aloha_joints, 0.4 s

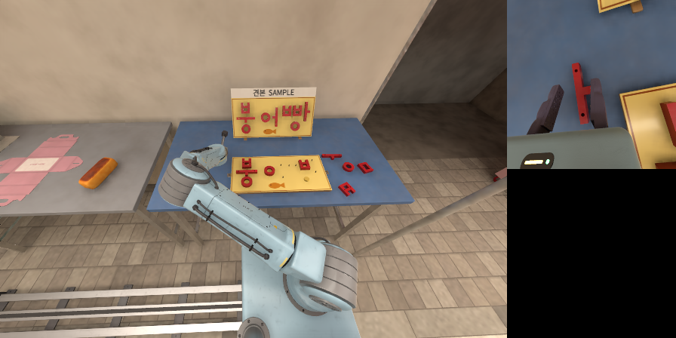R joints -64 69 -50 93 -32 -7 -85, 672 301 861, 77 -6 -63, -7 -100 1, 42. Torso joints 534. Camera 15 180 1515, 62 -3 -78, -6 -100 0
[-1.112, 1.199, -0.864, 1.616, -0.559, -0.118, -1.487, 0.58, 0.534]

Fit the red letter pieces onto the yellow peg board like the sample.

[-1.119, 1.272, -0.892, 1.607, -0.508, -0.198, -1.460, 0.58, 0.534]
